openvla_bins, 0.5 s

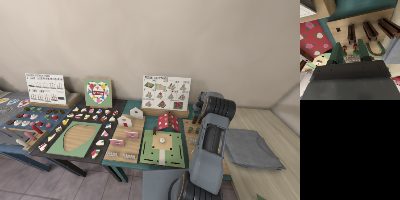R 392 122 837, -1 76 65, 99 8 -8, 42. Base. Camera 766, 0 -75 -66

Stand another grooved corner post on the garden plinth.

133 130 131 128 128 128 113 128 128 128
